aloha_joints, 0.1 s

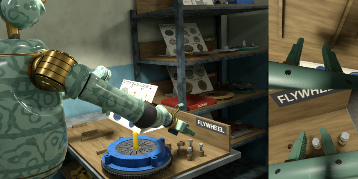R joints 55 27 -69 63 18 -57 -87, 683 -285 112, 78 -24 -58, -30 -96 0, 30. L joints 55 10 -35 71 91 -143 69, 550 152 185, -1 0 -100, 30 95 0, 40. Torso joints 413. Base. Camera -384 -945 577, 72 67 -19, 67 -74 -7
[0.963, 0.172, -0.610, 1.232, 1.582, -2.491, 1.205, 0.36, 0.952, 0.479, -1.197, 1.092, 0.319, -0.999, -1.512, 0.27, 0.413, 0.000, 0.000, 0.000]

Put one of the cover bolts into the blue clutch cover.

[0.963, 0.172, -0.609, 1.231, 1.582, -2.491, 1.204, 0.36, 0.941, 0.447, -1.210, 1.017, 0.272, -0.941, -1.496, 0.27, 0.413, 0.000, 0.000, 0.000]
